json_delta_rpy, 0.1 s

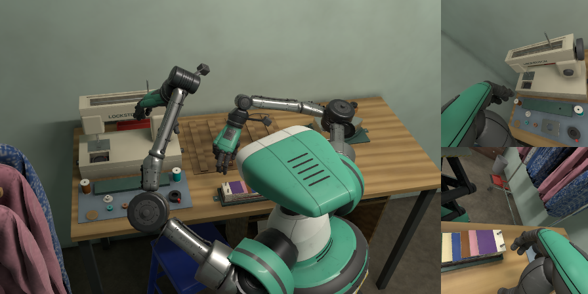R 457 -196 878, 3 1 -100, -15 99 1, 65, tips 15 7 125, 24 87 125, 7 87 125, -10 40 66, -21 39 60. L 549 26 1156, 0 0 -100, -100 0 0, 96, tips 15 12 123, 21 -106 124, 4 -106 125, -13 -107 122, -28 -104 102. Base. Camera -176 752 1986, 43 -61 -67, -80 -60 4

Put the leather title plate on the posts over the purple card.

{"right": {"position": {"x": 6.1, "y": -7.4, "z": -3.4}, "rotation": {"roll": 0.3, "pitch": 0.2, "yaw": -6.2}}}
